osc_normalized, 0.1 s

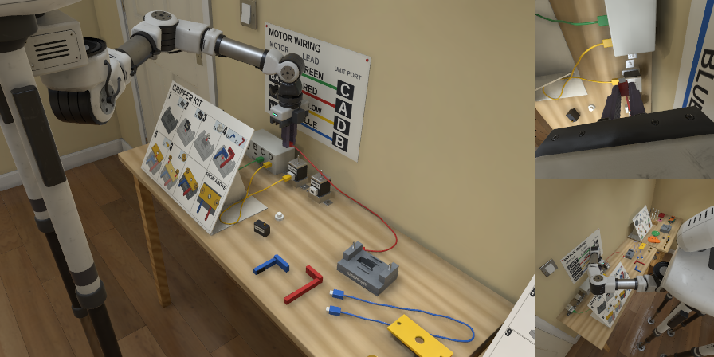R 766 -53 138, 1 0 -100, 100 9 1, 15. Base. Camera 10 -909 766, 52 65 -55, 78 -62 0

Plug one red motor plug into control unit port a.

[-0.008, 0.135, -0.009, -0.003, 0.000, -0.039, 1.00, 0.000, 0.000, 0.000]
